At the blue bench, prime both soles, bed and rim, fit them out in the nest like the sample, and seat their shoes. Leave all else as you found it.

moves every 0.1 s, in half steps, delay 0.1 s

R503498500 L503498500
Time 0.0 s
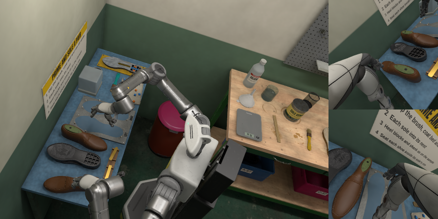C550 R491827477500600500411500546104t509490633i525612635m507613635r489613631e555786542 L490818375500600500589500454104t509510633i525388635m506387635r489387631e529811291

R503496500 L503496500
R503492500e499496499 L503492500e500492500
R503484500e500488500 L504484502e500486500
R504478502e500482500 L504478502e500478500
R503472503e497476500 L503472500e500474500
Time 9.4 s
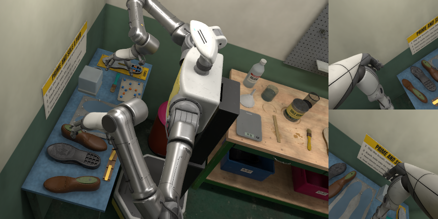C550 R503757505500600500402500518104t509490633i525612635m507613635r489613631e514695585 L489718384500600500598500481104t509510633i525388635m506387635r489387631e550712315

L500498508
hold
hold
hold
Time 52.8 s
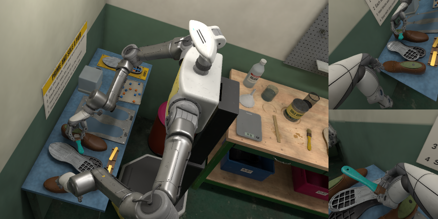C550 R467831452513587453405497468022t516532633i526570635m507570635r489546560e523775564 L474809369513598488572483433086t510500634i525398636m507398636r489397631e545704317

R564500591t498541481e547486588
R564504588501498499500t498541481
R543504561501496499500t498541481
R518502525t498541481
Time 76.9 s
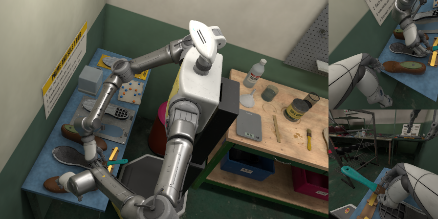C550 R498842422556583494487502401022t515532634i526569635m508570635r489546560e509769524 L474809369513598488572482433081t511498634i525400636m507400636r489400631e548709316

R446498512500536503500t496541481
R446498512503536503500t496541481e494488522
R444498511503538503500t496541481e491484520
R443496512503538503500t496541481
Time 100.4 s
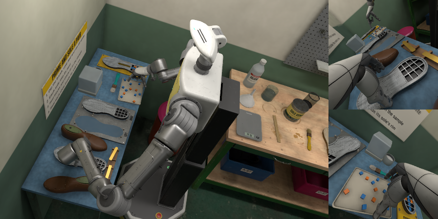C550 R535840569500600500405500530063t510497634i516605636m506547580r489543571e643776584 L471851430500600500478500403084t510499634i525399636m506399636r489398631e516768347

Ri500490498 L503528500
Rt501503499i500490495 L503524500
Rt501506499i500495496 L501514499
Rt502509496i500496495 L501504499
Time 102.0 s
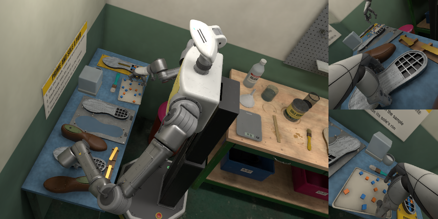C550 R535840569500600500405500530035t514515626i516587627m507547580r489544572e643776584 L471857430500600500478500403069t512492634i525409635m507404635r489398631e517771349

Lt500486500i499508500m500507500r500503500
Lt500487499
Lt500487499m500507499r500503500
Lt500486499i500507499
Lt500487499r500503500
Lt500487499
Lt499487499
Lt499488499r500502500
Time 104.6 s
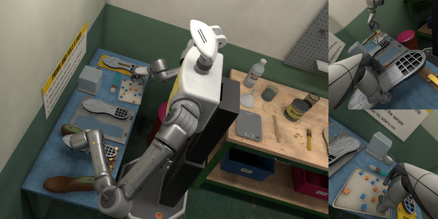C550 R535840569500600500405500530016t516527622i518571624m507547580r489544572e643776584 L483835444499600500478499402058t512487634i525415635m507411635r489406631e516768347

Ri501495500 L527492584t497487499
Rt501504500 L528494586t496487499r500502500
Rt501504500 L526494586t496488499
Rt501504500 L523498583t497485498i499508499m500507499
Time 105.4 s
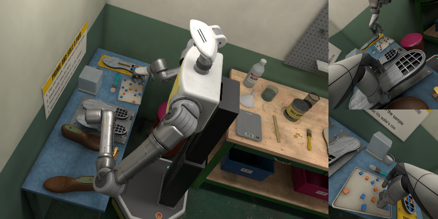C550 R535840569500600500405500530002t517536622i519562623m507547579r489544571e643776584 L491838482501600500479500402057t512487634i525416635m507412635r489407631e509784375

Rt500500501i499504501m500500501r500500501 L480560543t496485498r500502500
L486556524t495485498
L496548507t495485498
L501538499t495485498
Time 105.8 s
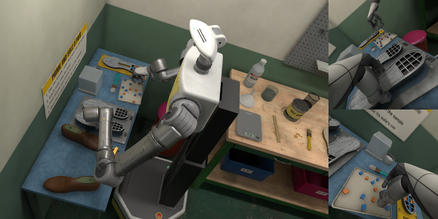C550 R535840569500600500405500530004t517536622i518565623m507547580r489544571e643776583 L488850488501600500479500402056t512487634i525416635m507412635r489407631e510788383

L502526496t496490499i500505500m500504499r500501500
L502512496t499497500i500501500m500501500
Lt500501500i500499500m500499500r500499500
hold
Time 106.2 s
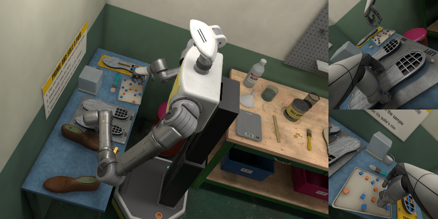C550 R535840569500600500405500530004t517536623i518566624m507547580r489544571e643776583 L488855488500600500479500402059t512488634i526415635m507411635r489407631e511789384

Li500499500m500499500r500498500
Lt500501500i500499500m500499500
Lt500503500i500497500m500497500r500497500
L501498499t499506500i499490500m500493500r500494500
Lt499509500i499486500m500490500r500491500
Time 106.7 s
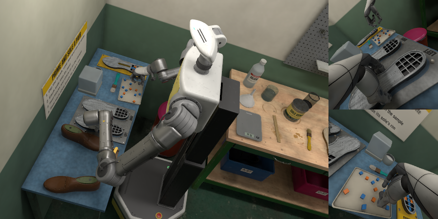C550 R535840569500600500405500530004t517536623i518566624m507547580r489544571e643776584 L488855488500600500479500402065t512491634i526412635m507408635r489404631e511789384

Lt499506500i499490500m500493500
Li500496500m500497500r500497500
hold
L501494499r500502500
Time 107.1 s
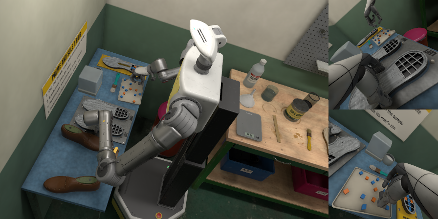C550 R535840569500600500405500530004t517536623i518566624m507547580r489544571e643776584 L488855488500600500479500402082t511498634i525400635m507400636r489396631e511789384

L501472499r500503500
L500452497r500503500
L500444497
L500448497e490490495
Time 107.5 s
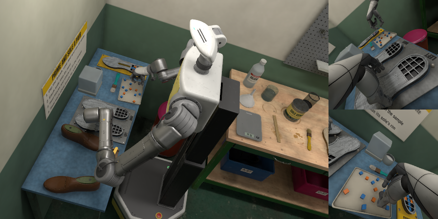C550 R535840569500600500405500530004t517536623i518566624m507547580r489544571e643776584 L488846488500600500479500402082t511498634i525400635m507400636r489399631e509787382

L501468499
hold
L501498499
hold
hold
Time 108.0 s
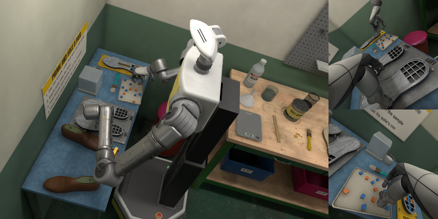C550 R535840569500600500405500530004t517536623i518566624m507547580r489544571e643776584 L488842488500600500479500402082t511498634i525400635m507400636r489399631e508787382

hold
R500498497 L502498496
hold
R502498496
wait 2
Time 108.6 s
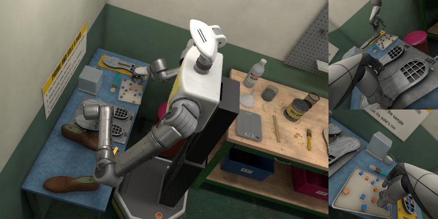C550 R535840569500600500405500530004t517536623i518566624m507547580r489544571e643776583 L488842488500600500479500402082t511498634i525400635m507400636r489399631e508786382

hold
Li499499500m500502500
Lt499503500i497496500m499518495r499510500
Lt499507500i495492500m498539480r499532490
Lt498510499i493490499m499544460r500551466
Lt498509499i494493499m501532457r501545450
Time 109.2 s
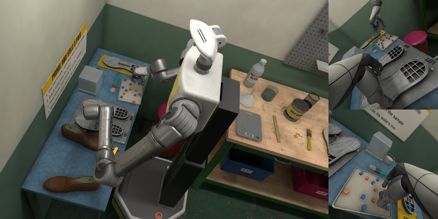C550 R535840569500600500405500530004t517536623i518566624m507547580r489544571e643776583 L488842488500600500479500402075t510503634i521393635m505431622r488423626e508786382

Lm502514468r502522453
Lm501504485r501505474
Lm501501493
Lt500497501m500500497r500500497
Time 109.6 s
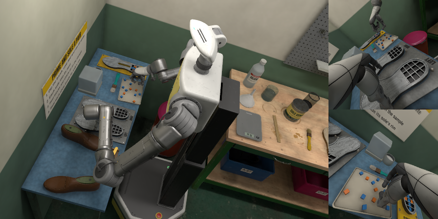C550 R535840569500600500405500530004t517536623i518566624m507547580r489544571e643776583 L488842488500600500479500402074t509511633i516388634m507453582r489457573e508786382

R486508485500510500500 L505494476500488500500t501494501i500503501r500500499
R464524465500526500500 L509488439500468500500t501491501i500507501
R451534447500538500500e443602410 L513484411500456500500t502490500i500510501
R447536440501542501500e434598397 L513482406500452500500t502490500i500510500
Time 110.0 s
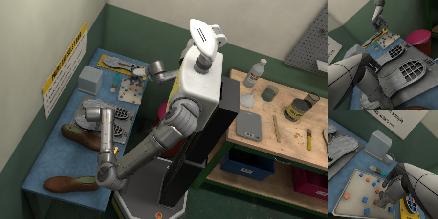C550 R529844565500600499409500542004t517536623i518566624m507547580r489544571e636790572 L489841480500600500494500400063t510503634i516394636m507453580r489457572e518789371

R445536442501542501500 L513484408499452501500t502491499i500510500
R445536447500540500500 L513486411499452501500t501497500i500504500
R460526461501528499500 L514484413500452500500t501497499i500504499
R482510481501512499500 L514484413500452500500t500496500i500503500r500500499
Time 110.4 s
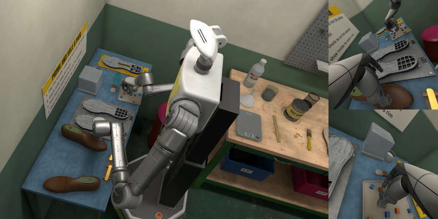C550 R518852553500600499426500567004t517536623i518566624m507547580r489544571e622805551 L491837460500600500530500404049t511493634i516404636m507453580r489457572e538790356

L514484413499452501500t501490499i501508500m500500498r500500498
R504500502 L514484413499452501500t500499500i500501500m500501500r501500500
L512488434499464501500t500497500i500505500m500500499r500500499
L505494470t499505500i499497499m500500501r500500501
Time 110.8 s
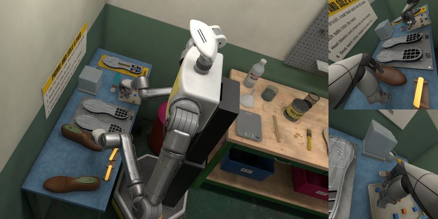C550 R517853551500600500428500569004t517536623i518566624m507547580r489544571e622806550 L494833440500600501562501422041t512488633i516409635m507453579r490457571e557790347

L500500494497496500500t500503499
hold
hold
hold
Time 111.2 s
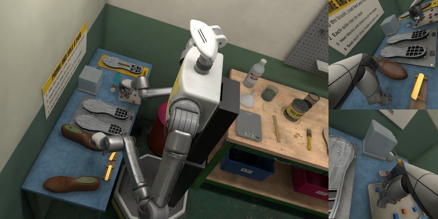C550 R516853552500600500428500569004t517536623i518566624m507547580r489544571e621806550 L494834440500600500564500423045t512491632i516407634m507453580r489457571e558790348

hold
R504498502 L504496502
hold
R503498503
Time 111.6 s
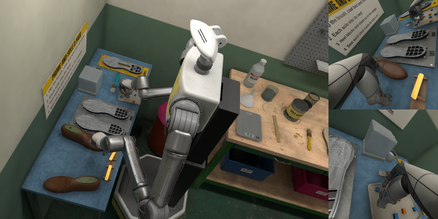C550 R517853552500600500428500569004t517536623i518566624m507547580r489544571e622805550 L494833440500600500564500423045t512491632i516407634m507453580r489457571e558790348

hold
hold
R493514501501502501500
R484526501500504503500
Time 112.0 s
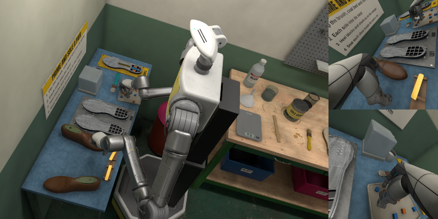C550 R516854552500600500428500570004t517536623i518566624m507547580r489544571e621806550 L494833440500600500564500423045t512491632i516407634m507453580r489457571e558790348

R487526501 L501500501
R496518501
R500508500500500500500
hold
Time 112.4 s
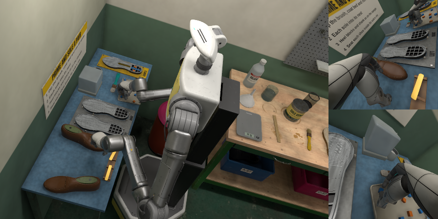C550 R514858552500600500429500570004t517536623i518566624m507547580r489544571e620806549 L494833440500600500564500423045t512491632i516407634m507453580r489457571e558790348

hold
Rt500502500i500498500
Rt501505500i501495500
Rt501506500
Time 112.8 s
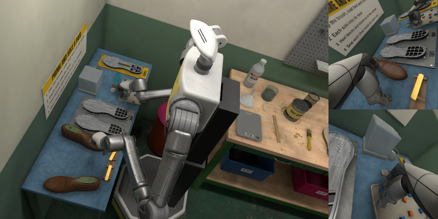C550 R514858552500600500429500570000t518539623i519563624m507547580r489544571e620806549 L494833440500600500564500423045t512491632i516407634m507453580r489457571e558790348

Rt501506500i501495500
Rt500502499i500498499
Rt500504498i500495498m500500498r500500498
R503498500m500500496r500500497
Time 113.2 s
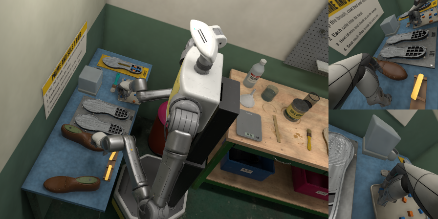C550 R514858552500600500429500570000t518539623i519562624m507547580r489544571e620806549 L494833440500600500564500423045t512491632i516407634m507453580r489457571e558790348

R501478499t501506498i501495498r500500497e497500508
R503456492500498500500m500500497r500500497e494500508
R503452459499492496500m500500497r500500497e492504494
R504460422496484493500e485510478
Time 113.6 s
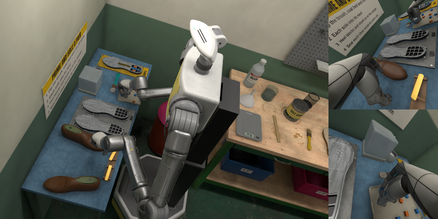C550 R515850546501600499426501567000t518540623i519562624m507547574r489544566e619807549 L494833440500600500564500423045t512491632i516407634m507453580r489457571e558790348

R506474401496480493500m500500497r500501497e480512470
R506486395497480491500e478512465
R505492394496480490500e476512462
R505496394495478491500e474512461
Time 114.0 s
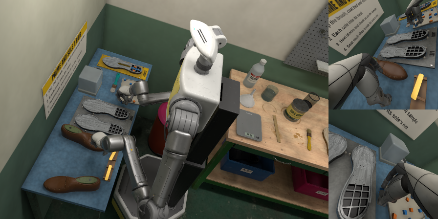C550 R516847523508600498417508555000t518540623i519562624m507547572r489545564e615809542 L494833440500600500564500423045t512491632i516407634m507453580r489457571e558790348

R506496393495478491500e471512464
R506496393495480491500e457510486
R506498393495480491500e452510484
R506502395493478490500e460510466
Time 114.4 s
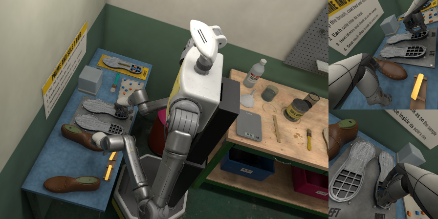C550 R517847502514599497411514543000t518540623i519562624m507547572r489545564e607812536 L494833440500600500564500423045t512491632i516407634m507453580r489457571e558790348

R505512397493478490500e466508455
R506522404495482491500e473504457
R503516442496488496500
R502504482
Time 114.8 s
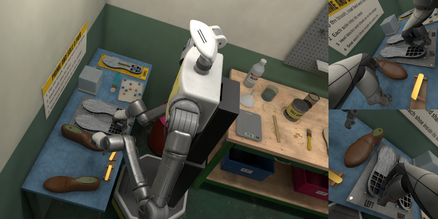C550 R518850482520598497407520530000t518540623i519562624m507547572r489545564e601813528 L494834440500600500564500423045t512491632i516407634m507453580r489457571e558790348

R503500503 L503498503
hold
hold
hold
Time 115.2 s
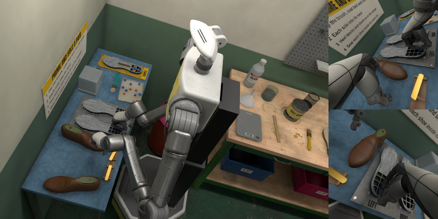C550 R518850483520598496407520530000t518540623i519562624m507547572r489545564e601813528 L494833440500600500564500423045t512491632i516407634m507453580r489457571e558790348

R501500501
R500500503
hold
hold
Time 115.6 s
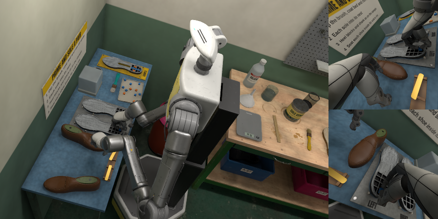C550 R517850483520598496407520530000t518540623i519562624m507547572r489545564e601813528 L494833440500600500564500423045t512491632i516407634m507453580r489457571e558790348

hold
R504508502
R504514502
R501510501
R499504501501500501500
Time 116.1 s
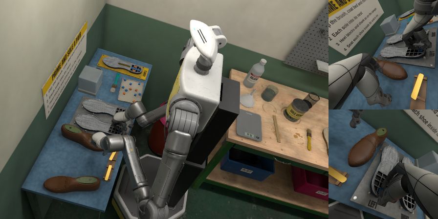C550 R518852483520598496407521530000t518540623i519562624m507547572r489545564e601813528 L494833440500600500564500423045t512491632i516407634m507453580r489457571e558790348

R501502501502500511500
R506502500502500520500
R506504500502500514500
R504504502500500503500
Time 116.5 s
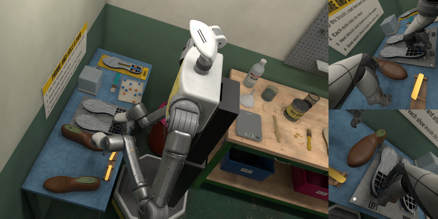C550 R518853483512599498405512530000t518540623i519562624m507547572r489545564e604812530 L494833440500600500564500423045t512491632i516407634m507453580r489457571e558790348

hold
hold
hold
hold
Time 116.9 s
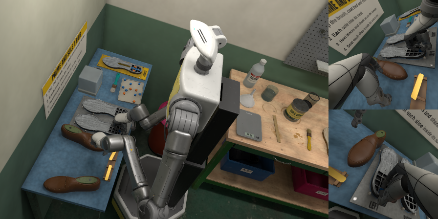C550 R518853483512599498405512530000t518540623i519562624m507547572r489545564e604812530 L494833440500600500564500423045t512491632i516407634m507453580r489457571e558790348

Rt501504499
Rt500501499i500499499
R501498501t500499500i500501500
hold
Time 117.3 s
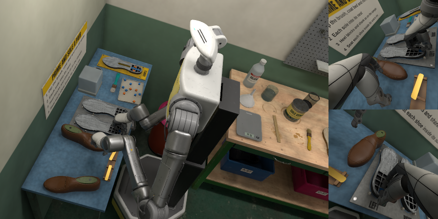C550 R518853483512599498405512530000t518539623i519562624m507547572r489545564e604812530 L494833440500600500564500423045t512491632i516407634m507453580r489457571e558790348

Rt500499500i500502500
Rt499496500i499503500m500500503r500499503
Rm500500505r500499505
Rt500498500m500500506r500499505
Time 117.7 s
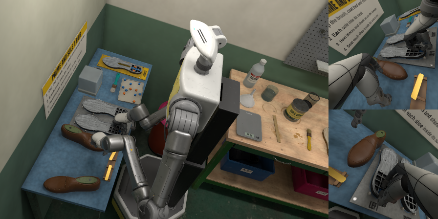C550 R518853483512599498405512530003t517537623i519565624m507547574r489544566e604812530 L494833440500600500564500423045t512491632i516407634m507453580r489457571e558790348

R501496501m500500502r500500504
R503480503i500499499m500500502
R505466511m500500502
R515472546501502501500r500500501e516496532
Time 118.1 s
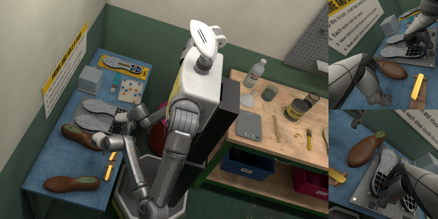C550 R518849484512599497405512530004t517536623i518565624m507547578r489544571e605812530 L494833440500600500564500423045t512491632i516407634m507453580r489457571e558790348

R524486581501502504500e535490563
R528494600501504504500m499500501e549482575
R529494604501504504500e553476577
R531494603501504504500e553470577
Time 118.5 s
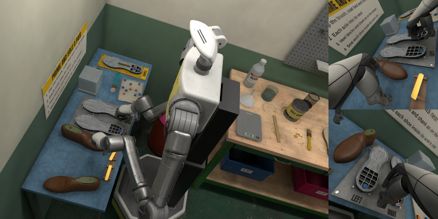C550 R523847504509600498406509533004t517536623i518565624m507547580r489544571e614809546 L494833440500600500564500423045t512491632i516407634m507453580r489457571e558790348

R531496603501504504500e553466577
R528500603503504506500e554460575
R528504603503504506500e553454571
R531508603501504504500e553448568
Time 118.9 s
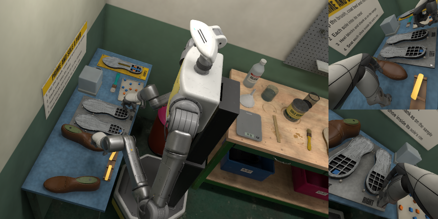C550 R529847526505600499407505535004t517536623i518565624m506547580r489544571e626800562 L494833440500600500564500423045t512491632i516407634m507453580r489457571e558790348

R529512601501504504500e550444565
R529514601503504506500e548442560
R529516601503504506500e546440552
R531516600501506504500e542442545
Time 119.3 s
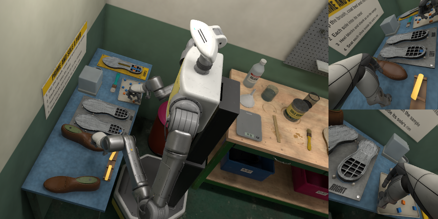C550 R534850546502600499407502538004t517536623i518565624m506547580r489544571e637787576 L494833440500600500564500423045t512491632i516407634m507453580r489457571e558790348

R528514594501504504500e536446538
R518508557503502503500e522468521
R506502519
hold
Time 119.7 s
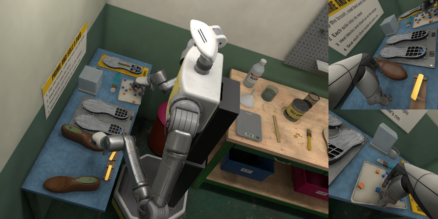C550 R538853562500600500408500540004t517536623i518565624m506547580r489544571e642779581 L494833440500600500564500423045t512491632i516407634m507453580r489457571e558790348

hold
hold
hold
hold
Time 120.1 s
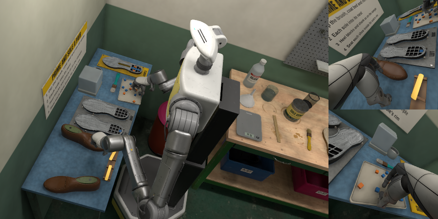C550 R538853561500600500408500540004t517536623i518565624m506547580r489544571e642780581 L494833440500600500564500423045t512491632i516407634m507453580r489457571e558790348

R503498497
hold
hold
hold
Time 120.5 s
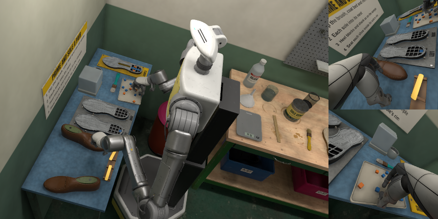C550 R538853561500600500408500540004t517536623i518565624m506547580r489544571e642780581 L494833440500600500564500423045t512491632i516407634m507453580r489457571e558790348

R492514497
R483526497
R487524495
R496518498
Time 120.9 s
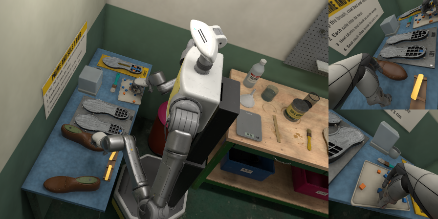C550 R536857561500600500408500540004t517536623i518565624m506547580r489544571e639783579 L494833440500600500564500423045t512491632i516407634m507453580r489457571e558790348

R501510499499502501500
hold
R503498500500500500500
Rt500503499i500499500
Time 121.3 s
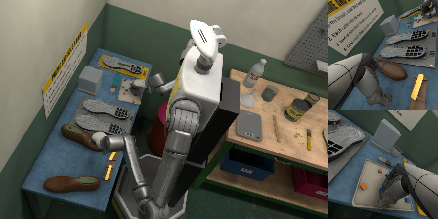C550 R536858561500600500409500541004t517536623i518565624m506547580r489544571e639784578 L494833440500600500564500423045t512491632i516407634m507453580r489457571e558790348

Rt501506499i500495500
hold
Rt501505500i501495500
Rt500501500i500498499
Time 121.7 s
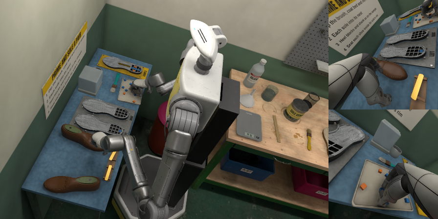C550 R536858561500600500409500540000t518540623i519563625m506546580r489544571e639783578 L494833440500600500564500423045t512491632i516407634m507453580r489457571e558790348

Rt500503498i501496497m500501498r500500498
R501496499m500500496r500500497
R501478499t501505498i501495498r500500497
R499460490m500500497r500500497
